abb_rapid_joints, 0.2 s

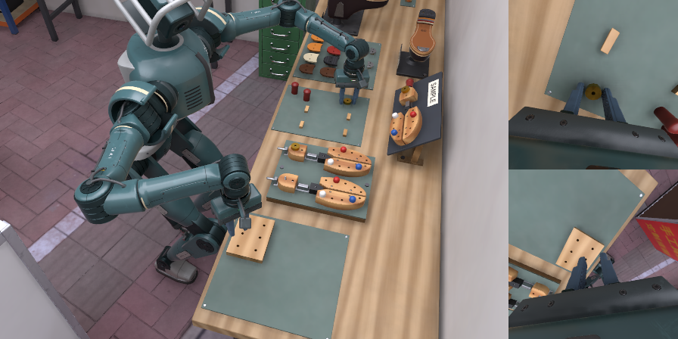R joints 120 78 -108 108 -80 99 -108, 393 -396 130, 0 0 -100, -67 -74 0, 26. L joints 88 50 -92 78 89 -86 -44, 537 329 14, 0 0 -100, -95 -31 0, 35. Torso joints 260. Base. Camera 651 -991 1058, -23 63 -74, 94 33 -1
T_ROB_R: MoveAbsJ [120.4,77.6,-108.3,108.0,-80.4,98.9,-108.0], vmax, fine, tool0;
T_ROB_R: g_MoveTo 25.5;
T_ROB_L: MoveAbsJ [87.8,50.0,-91.8,78.2,89.5,-86.2,-43.8], vmax, fine, tool0;
T_ROB_L: g_MoveTo 35.0;
Set_torso [260.0];
Set_base [0.0,0.0,0.0];

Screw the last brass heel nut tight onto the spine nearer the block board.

T_ROB_L: MoveAbsJ [87.8,50.0,-91.8,78.2,89.5,-86.3,-43.8], vmax, fine, tool0;
T_ROB_L: g_MoveTo 16.3;
Set_base [0.3,0.0,0.0];
